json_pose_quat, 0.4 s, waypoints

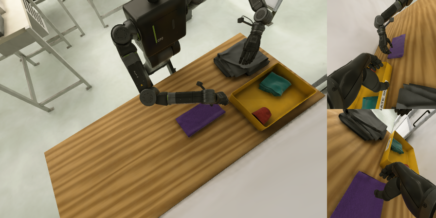R 466 77 881, 0 -2 -100, 10 99 -2, 46, tips 15 16 124, 21 78 125, 4 77 125, -13 78 122, -28 80 109. L 372 327 1011, 11 -18 -98, -52 83 -21, 52, tips 15 -13 124, 21 -81 125, 4 -81 125, -13 -81 122, -28 -83 110. Base. Camera 711 -333 1786, -41 12 -91, 54 83 -14
{"right": {"position": [0.466, 0.077, 0.881], "rotation": [0.001, -0.050, -0.999, 0.011], "gripper": 0.046, "thumb": [0.015, 0.016, 0.124], "index": [0.021, 0.078, 0.125], "middle": [0.004, 0.077, 0.125], "ring": [-0.013, 0.078, 0.122], "little": [-0.028, 0.080, 0.109]}, "left": {"position": [0.372, 0.327, 1.011], "rotation": [0.027, -0.274, 0.956, -0.102], "gripper": 0.052, "thumb": [0.015, -0.013, 0.124], "index": [0.021, -0.081, 0.125], "middle": [0.004, -0.081, 0.125], "ring": [-0.013, -0.081, 0.122], "little": [-0.028, -0.083, 0.110]}, "base": [0.000, 0.000, 0.000]}

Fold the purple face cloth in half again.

{"right": {"position": [0.466, 0.099, 0.826], "rotation": [-0.001, -0.014, -0.998, 0.059], "little": [-0.027, 0.079, 0.109]}, "left": {"position": [0.371, 0.327, 1.012]}}
